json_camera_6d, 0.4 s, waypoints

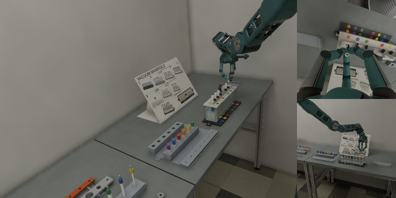R 468 -128 1319, 14 91 40, -82 34 -47, 6, tips 0 -9 152, 11 6 152, -10 6 153. Base. Camera 674, -15 -90 -41
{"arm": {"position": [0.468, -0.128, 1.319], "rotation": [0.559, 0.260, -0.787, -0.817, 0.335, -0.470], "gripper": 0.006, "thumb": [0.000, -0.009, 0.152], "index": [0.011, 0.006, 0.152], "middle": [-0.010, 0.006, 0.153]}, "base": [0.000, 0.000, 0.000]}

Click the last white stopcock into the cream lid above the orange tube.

{"arm": {"position": [0.469, -0.115, 1.325], "rotation": [0.560, 0.268, -0.784, -0.816, 0.342, -0.466], "gripper": 0.000, "thumb": [-0.001, -0.001, 0.148], "index": [0.000, 0.002, 0.147], "middle": [0.003, -0.003, 0.145]}, "base": [0.000, 0.000, 0.000]}
